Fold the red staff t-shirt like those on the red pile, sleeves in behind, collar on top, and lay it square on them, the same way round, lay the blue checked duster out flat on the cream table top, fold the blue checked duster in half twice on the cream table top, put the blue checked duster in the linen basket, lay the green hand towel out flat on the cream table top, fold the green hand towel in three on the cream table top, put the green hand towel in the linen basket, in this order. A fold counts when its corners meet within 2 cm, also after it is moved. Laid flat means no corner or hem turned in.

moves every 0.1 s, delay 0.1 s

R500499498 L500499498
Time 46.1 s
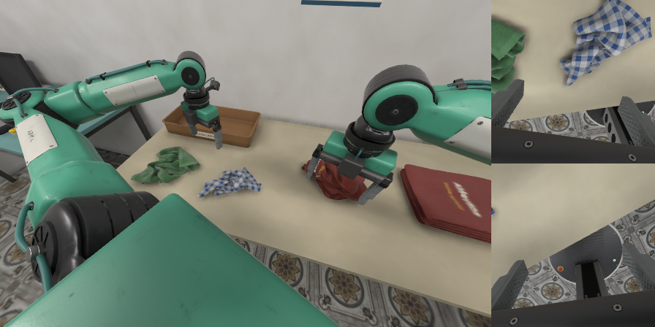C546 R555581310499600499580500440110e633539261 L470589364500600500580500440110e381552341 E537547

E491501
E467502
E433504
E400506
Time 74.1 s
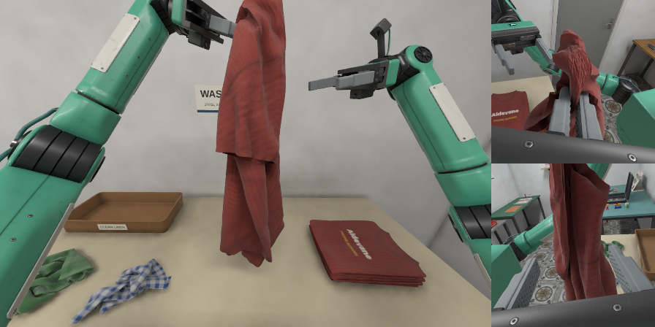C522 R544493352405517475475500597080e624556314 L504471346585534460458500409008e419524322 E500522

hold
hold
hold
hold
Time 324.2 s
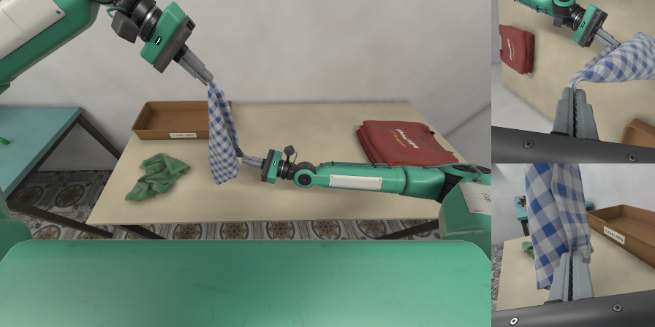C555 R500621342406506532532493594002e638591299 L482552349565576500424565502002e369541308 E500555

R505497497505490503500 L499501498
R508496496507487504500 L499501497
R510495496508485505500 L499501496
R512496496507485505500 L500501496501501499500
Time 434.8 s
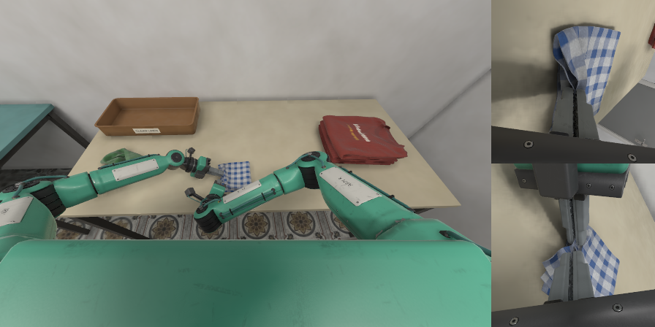C555 R473660340501550586543422545002e558609323 L476665354582558505557418504003e368600291 E500555

hold
R501499499500500500518
hold
hold
hold
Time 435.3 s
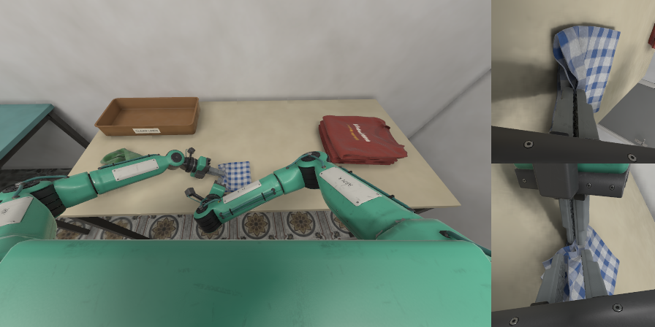C555 R473660340501550586543422545020e558609323 L476665354582558505557418504003e368600291 E500555

hold
hold
R501494491501500500510
R502489482
R507485477499499500500
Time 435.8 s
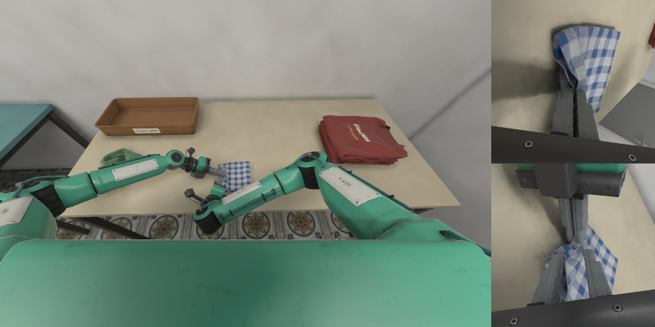C555 R474659339501550587543421545025e558609323 L476665354582558505557418504003e368600291 E500555

R516483478497499500500e511495504
R526483484495499500500e523491507 L501499499
R533485490493498500500e534490507
R538486494491497499500e542488507
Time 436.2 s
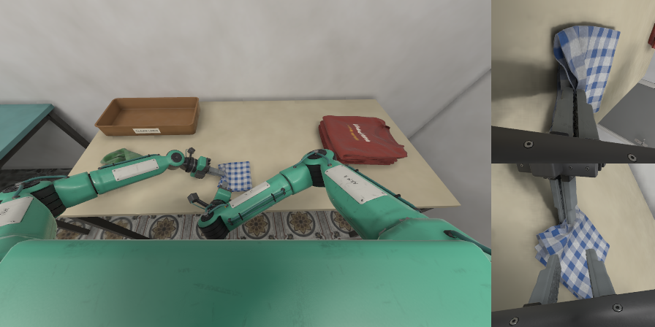C555 R480652330499554584542423549030e563608325 L476665354582558505557418504003e369600291 E500555

R540486496491497499500e545486505
R540486497492498499500e546485503
R540488496492498499500e547484500
R541490497492497499500e550482497
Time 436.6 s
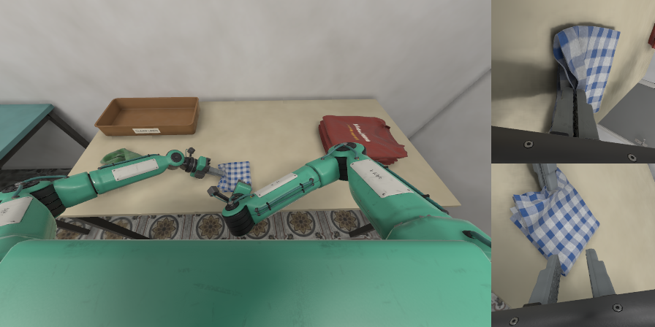C555 R498646328496565576538431561030e581602327 L476665354582558505557418504003e368600291 E500555

R542492499492497499500e552480494
R543494500492498499500e553479490
R543496500492498499500e553479485
R543497501492498499500e554477481
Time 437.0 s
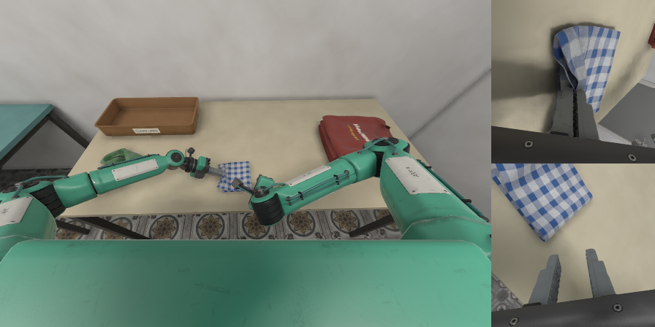C555 R516643328494574567534439571030e603594324 L476665354582558505557418504003e368600291 E500555

R542498501492498499500e553474479
R542497501492497500500e551471474
R543497500492497499500
R543497500492498499500
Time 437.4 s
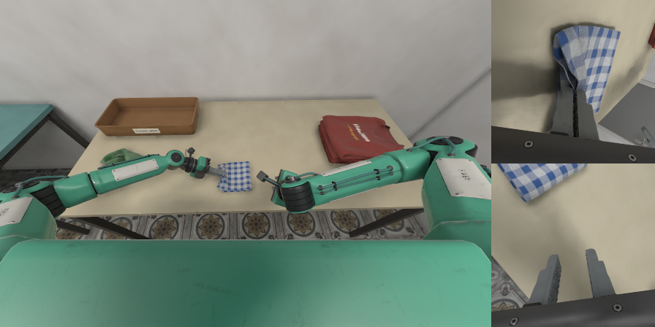C555 R534642329492582557531447579030e626583315 L476665354582558505557418504003e368600291 E500555

R542497501492498499500
R542497500491497499500
R543496500491497499500
R543496501492498500500e531475457
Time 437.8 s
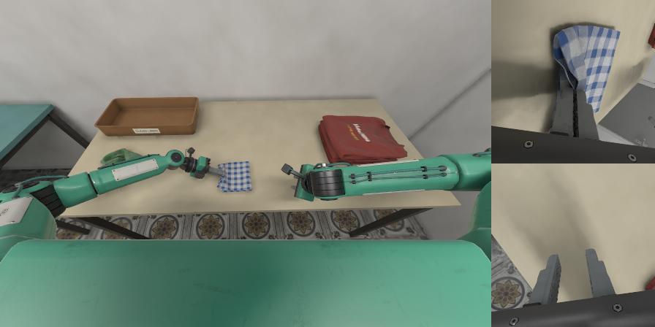C555 R552641330492588546526457587030e645572299 L476665354582558505558418504003e368600291 E500555

R542497500492498500500e527476458
R542497500492497499500
R542496501492497499500
R540497500492498499500
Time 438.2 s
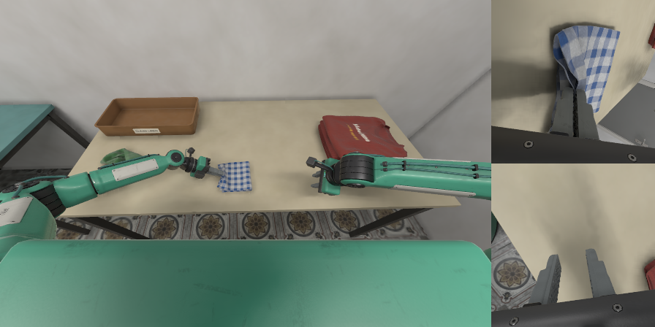C555 R571640331491593535522468592030e657562280 L476665354581558505558418504003e368600291 E500555

R536497500493498499500
R528497500495498499500
R520498500496499499500
R511499500
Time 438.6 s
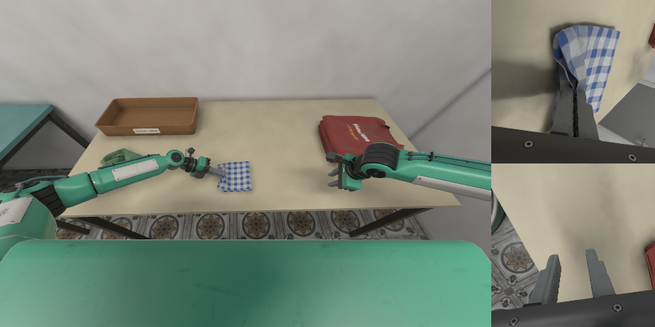C555 R585639331491596526520476595030e662558266 L476665354581558505558418504003e368600291 E500555

hold
hold
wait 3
R499499498
R498499498
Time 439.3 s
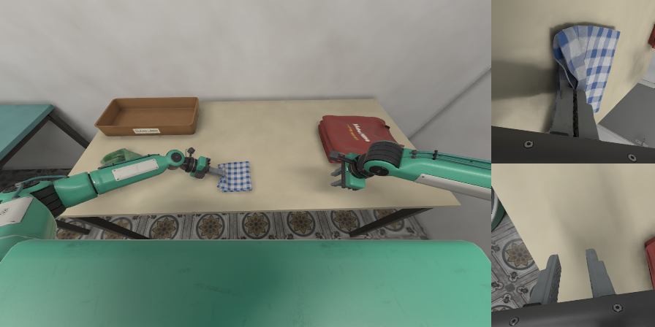C555 R587639331491597524519478595030e663558264 L476665354581558505558418504003e368600291 E500555

hold
hold
hold
L500493498500500501500
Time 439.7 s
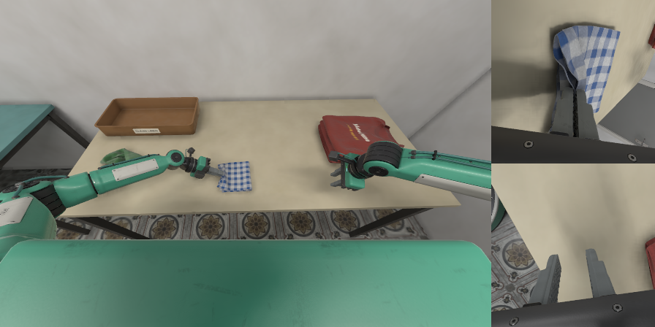C555 R586639331491597524519478595030e663558264 L476665354581558505558418504003e368600291 E500555

L501486497500499502500
L502480497500499504500
L504476497500499505500e496478511
L506475498499499507500
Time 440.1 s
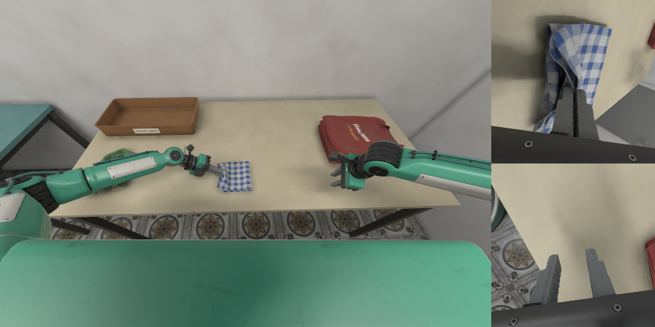C555 R586639331491597524519478595030e663558264 L477659353579561506561421505003e366596292 E500555

L508475499499500508500
L510476500499500509500
L511477500499500509500
L514478500499500510500
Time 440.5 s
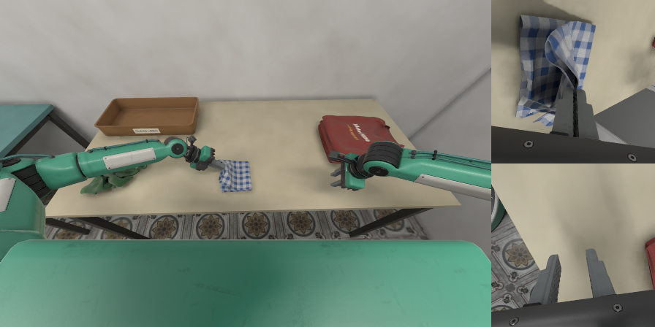C555 R586639331491597524520478595030e663558264 L480649353571570506570429506003e366586299 E500555

L516480500499501512500
L517482501499500513500e520478529
L517483501499500513500e524480529
L518484501499500514500e527481529
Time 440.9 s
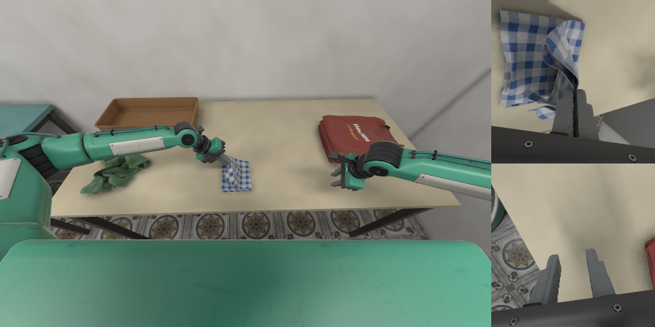C555 R586639331491597524520478595030e663558264 L487641354557582505581442507003e373577309 E500555

L519485501499500514500
L519488501499500515500
L520490500499500516500
L520491500499500516500
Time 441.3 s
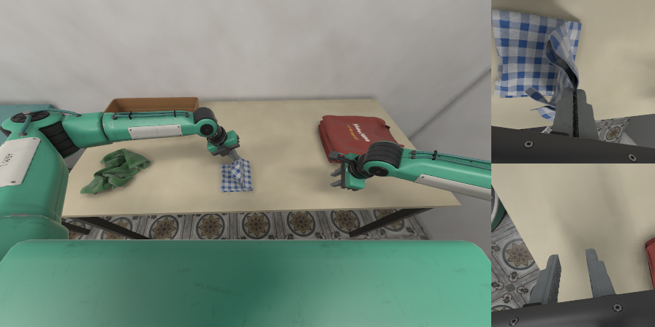C555 R586639331491597524520478595030e663558264 L495636355538592503592462508003e385570322 E500555

L518492500499500514500
L514493500499500511500
L509495500500500508500
L504497499500500505500
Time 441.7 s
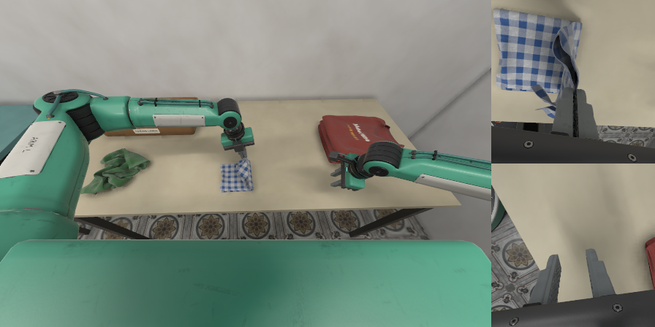C555 R586639331491597524520478595030e662558264 L502633355520598502598480508003e401563331 E500555

hold
hold
hold
L499499499
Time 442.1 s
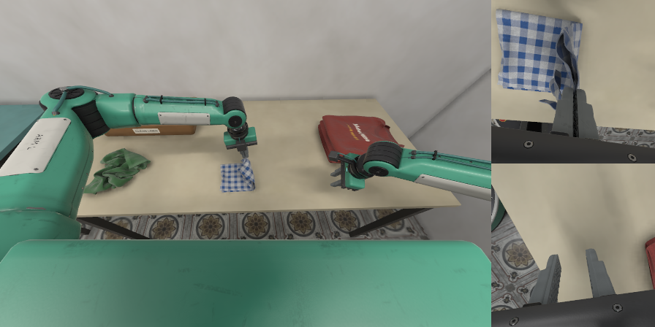C555 R586639331491597524520478595030e663558264 L503632355517599501598483508003e405562333 E500555

hold
L498500499
L497500499
hold
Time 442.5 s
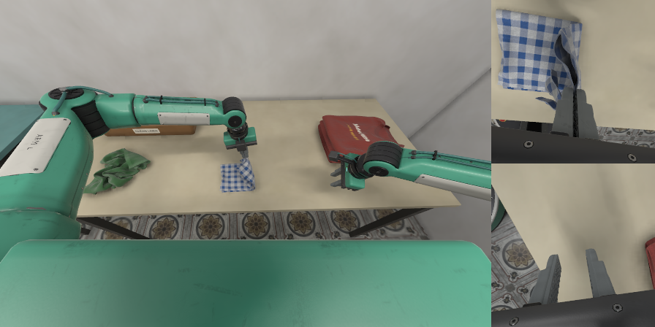C555 R586639331491597524520478595030e663558264 L503633355517599501598483508003e404562333 E500555

hold
hold
hold
hold
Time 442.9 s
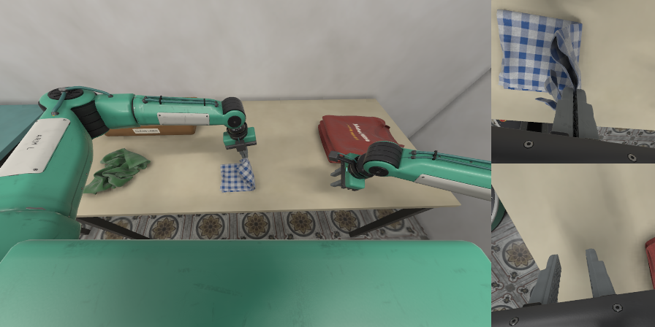C555 R586639331491597524520478595030e663558264 L503633355517599501598483508003e404562333 E500555

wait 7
R494497504499496500505
R489494510497492500500
R484491515496488501500 L499499500
R480489518495486501500
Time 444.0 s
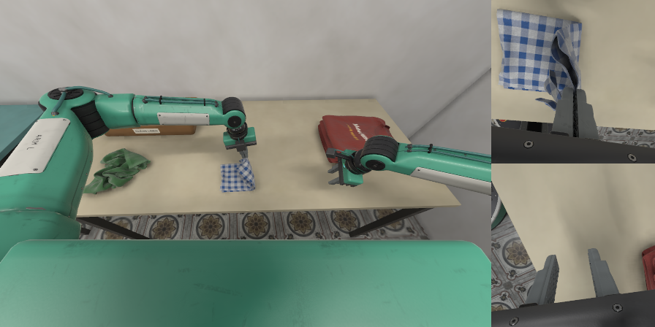C555 R583638334489597521512480597035e662558268 L503633355517599502598483508003e404562333 E500555

R478488520494485501500e487493536 Le500501500
R478487520494484501500
R479488519495484501500
R479488519495485501500
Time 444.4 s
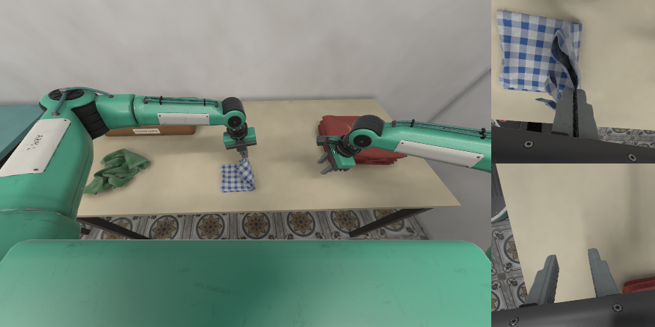C555 R575633343484598509489489599035e657556281 L503633355517599501598483508003e404563332 E500555

R479488519494485501500
R479487520495484501500
R479488519495484501500
R479488519495485501500
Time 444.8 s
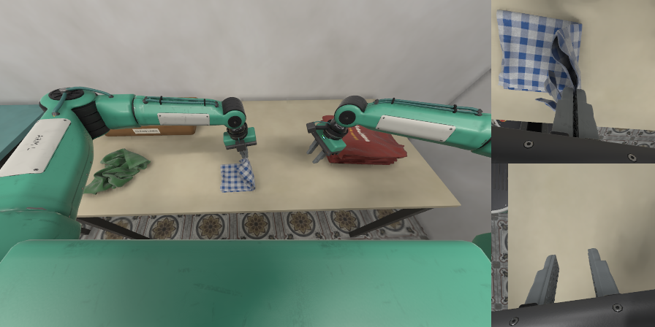C555 R566628351482598497466497594035e649554295 L503633355517599501598483508003e404563332 E500555

R479488519494485501500e475495532 Le500501500
R480488519494485501500
R479489518495485501500
R477491517495484501500
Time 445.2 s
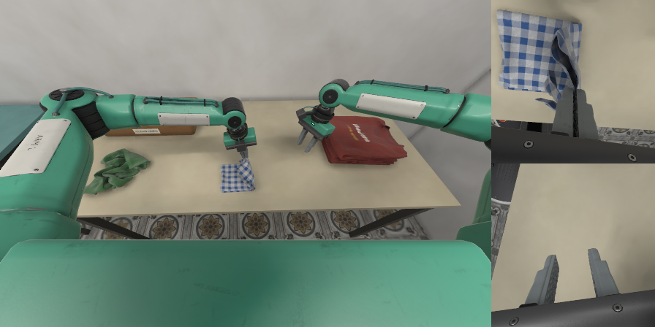C555 R557624360482597484446504584035e639553307 L503633355517599501598483508003e404563332 E500555

R475493515495484501500
R474496514495485501500
R473497512495485501500e464502527 Le500501500
R472498512495485501500e462503526
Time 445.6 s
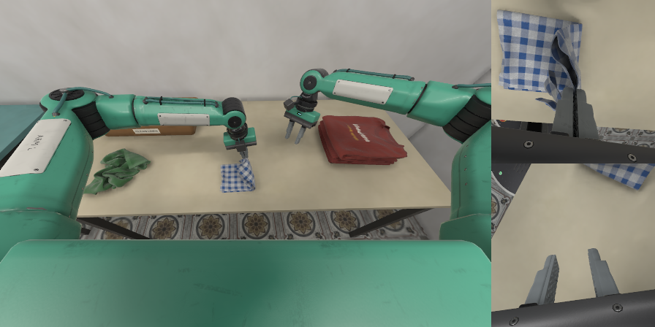C555 R547622367485595472428509568035e626554319 L503633355517599501598483508003e405563332 E500555

R472498512495485501500e461505524
R472498511495485501500e459506523
R473498512495485501500e456505521 Le502499501
R473498512495485501500e455505519
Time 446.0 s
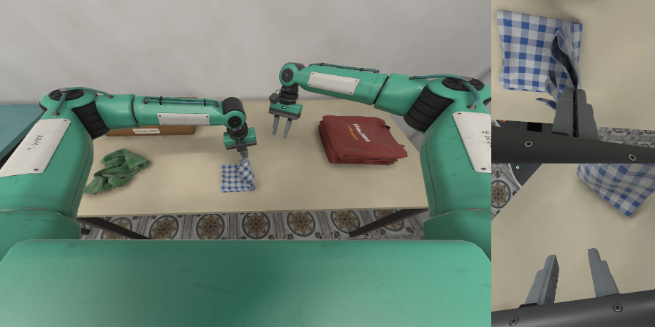C555 R536621371491592463415512552035e610555329 L503633355517599501598483508003e405563332 E500555

R473498511495484501500e453504517
R472498510495484501500
R470499509495485501500
R467501506495487501500
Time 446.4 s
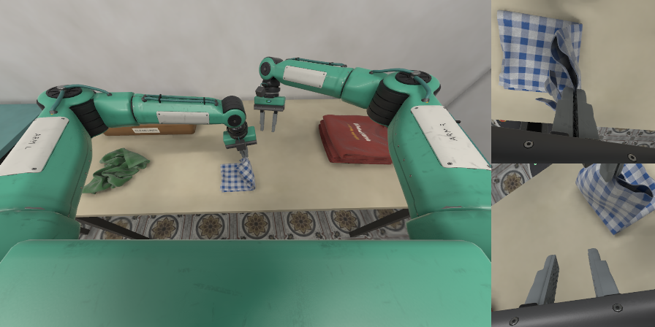C555 R523619377500588453405514526035e591555336 L503632355517599501598483508003e405561332 E500555

R464503503496489500500
R462503500497490500500e446506503
R463504497498492501500
R465504496498493501500
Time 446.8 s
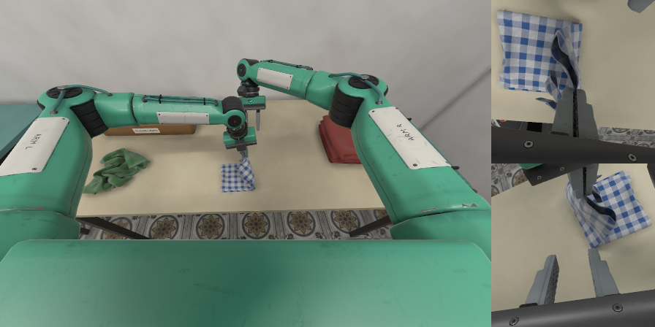C555 R507622379508585448401514509035e569559339 L503632355517599501598483508003e405562332 E500555

R472504497498494500500
R479502497499495500500
R490501498
hold
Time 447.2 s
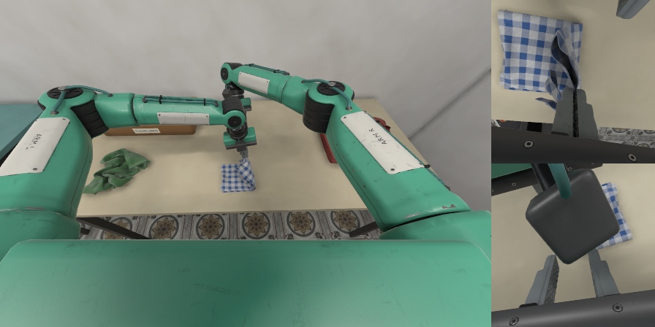C555 R496623378512584447401514501035e553562338 L503633355517599501598483508003e405562332 E500555

hold
hold
hold
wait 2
R502498498
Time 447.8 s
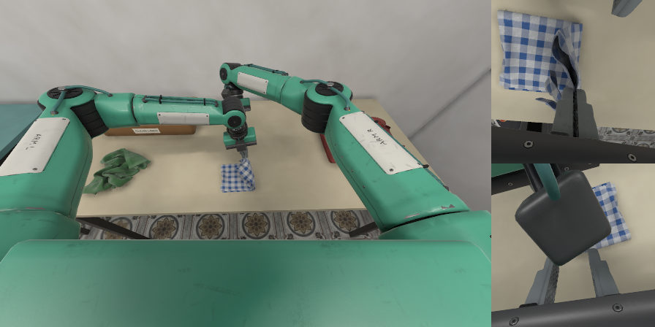C555 R496623378511584447401514501035e552562338 L503633355517599501598483508003e405562332 E500555

hold
hold
hold
hold
R500503494500500500507 L501499499502500500500
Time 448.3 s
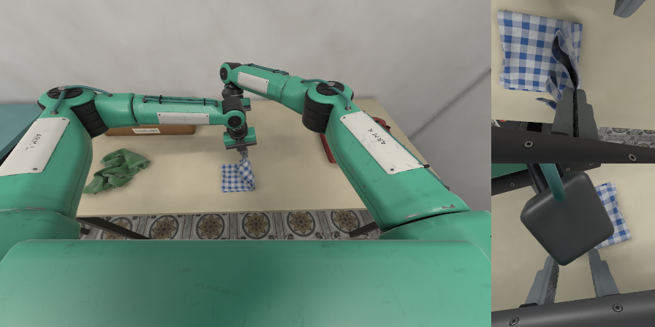C555 R496623378511584447401514501035e552562338 L503633355517599501598483508003e405562332 E500555

R499507489 L501499499505500500500
R499511485 L501499499508500500500
R499513483e508505500 L500499499509500500500
R500515482 L500499499507500500500
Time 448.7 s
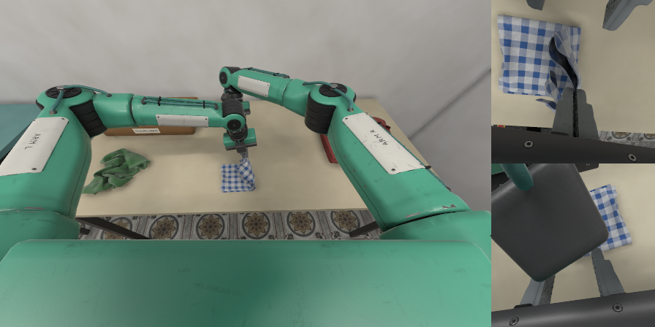C555 R495626375512584447401514501042e555564338 L503633355517598508598482507003e405561332 E500555

R501516484 L500499499504500500500
R502517486 L501500499502500500500
R503516488
R503512491
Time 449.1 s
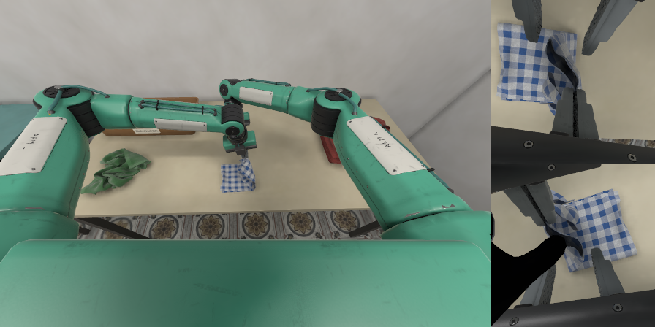C555 R495634368512584447401514501042e560567338 L503633355517597515598482506003e404561332 E500555

R502509493
R501504495
hold
hold
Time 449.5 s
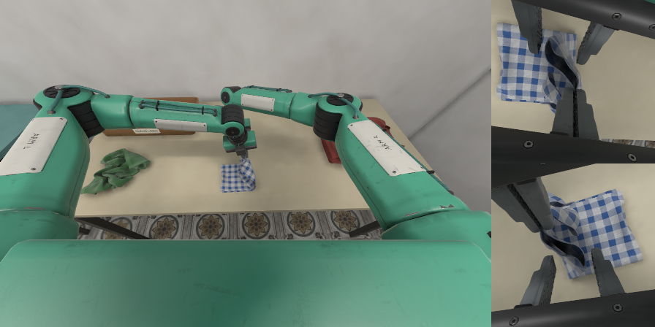C555 R496638365511584447401514501042e562570338 L503633355518597515598481505003e404561332 E500555

L500499499
hold
hold
L501499499
L502499498
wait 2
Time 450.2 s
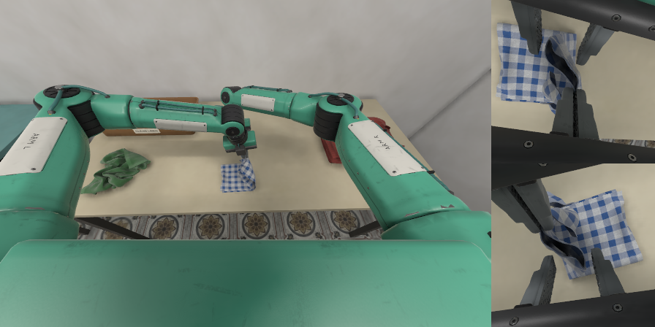C555 R496638365511584447401514501042e562569338 L503633355518597515598481505003e404561332 E500555

L500499499
hold
R500497501500500500491
R500493504
R501490507500500500496
R501489507
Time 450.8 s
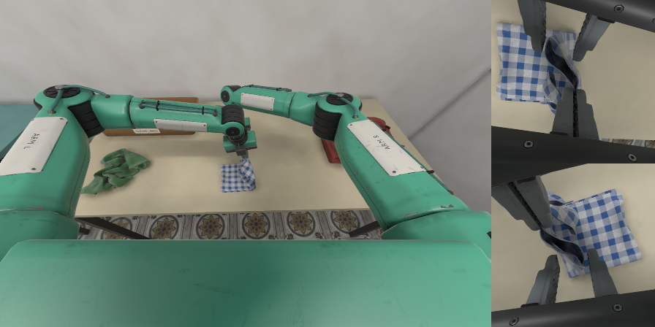C555 R496637366511584447401514501033e561569338 L503633355518597515598482505003e404561332 E500555

R500492505
R501496502
hold
hold
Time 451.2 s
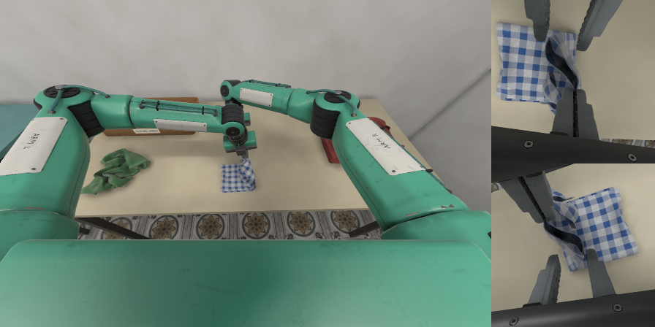C555 R496634369511584447401514501030e559568338 L503633355518597515598481505003e404561332 E500555

hold
R500499498500500500470
hold
hold
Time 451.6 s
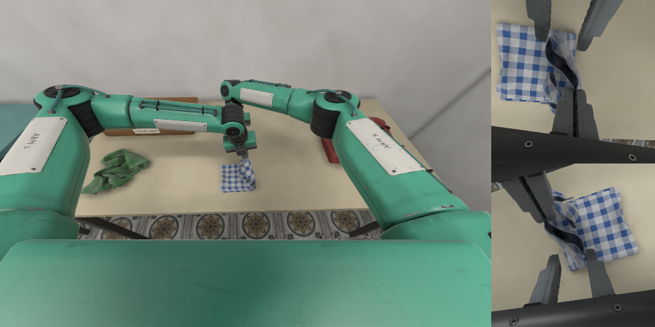C555 R496634369511584447401514501018e559568338 L503633355518597515598482505003e404561332 E500555

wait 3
R501499499
hold
hold
R503497499502500501500e501495502 L500499499503500501500
R505495499504500501500 L500499499506499501500
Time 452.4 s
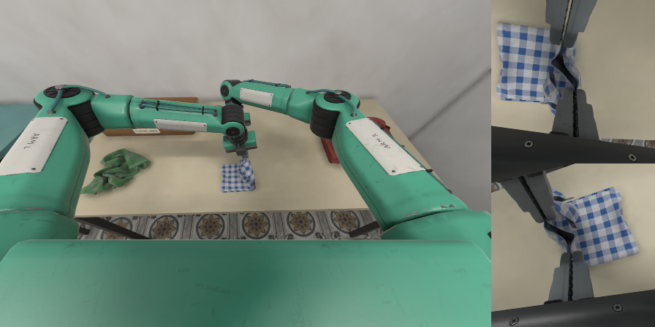C555 R496634369511584447401514501002e559568338 L503633355517597515598482505003e404561332 E500555

R507493499505500501500 L499499498510499502500
R508492499506499501500 L498498499512499503500
R509491500507499501500 L498498499513499503500e504494502
R508490499507499501500 L498499499513499503500
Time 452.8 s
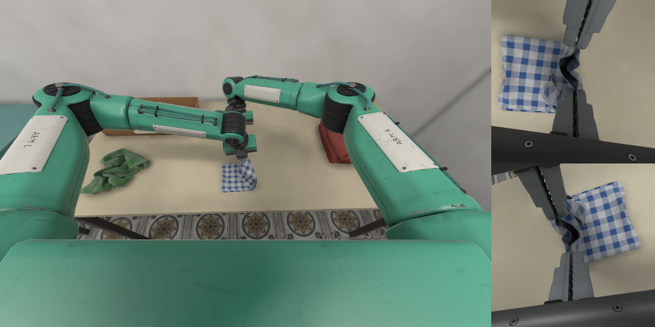C555 R499631369511588454401513501002e565563339 L502632355514594530599484504003e404560332 E500555

R505490498507499501500 L498499498513499503500
R502490496507500501500 L498499498513499503500
R499489495507500501500 L498498498513499503500
R498490495506499501500 L498498498512499503500
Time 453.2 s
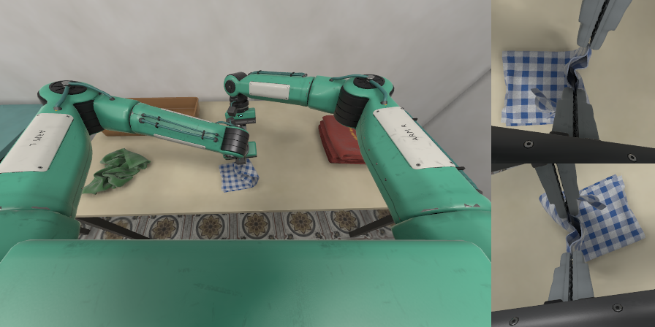C555 R500627369510593464401511501002e572559339 L501632354510587548599487503003e407559333 E500555

R498490494506499501500 L498498498512499503500
R498489494507500502500 L498498498513499503500e510502503
R497490493507500502500 L498498498513499503500
R497491492507499501500 L498498498513499503500
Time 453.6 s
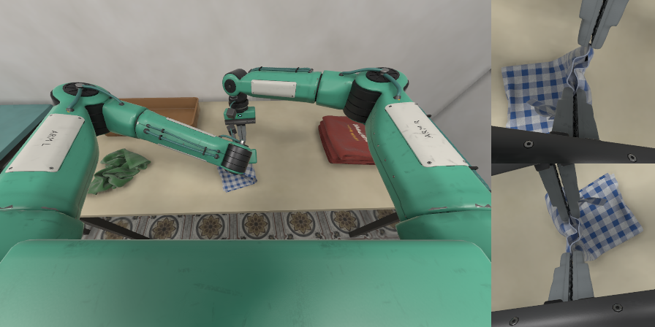C555 R499624367508596473400509502002e577555339 L500633354506577563600491502003e410561334 E500555

R497492491506499501500 L497499498513499503500e511503504
R497491492507499501500e505492499 L497498498513498503500
R498491492507500501500 L497498498513498503500
R498490492507500501500 L498497498513499503500
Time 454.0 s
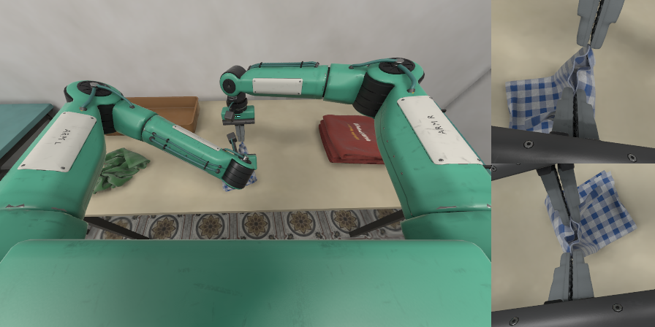C555 R498619364507598484400507501002e580550338 L499631354501564577600494503003e415561336 E500555

R498494490506499501500 L498498498512499503500
R497494490506499501500 L498498498512499503500
R498494491506499501500 L498498498512499503500
R498495492506500501500 L498498498511499503500
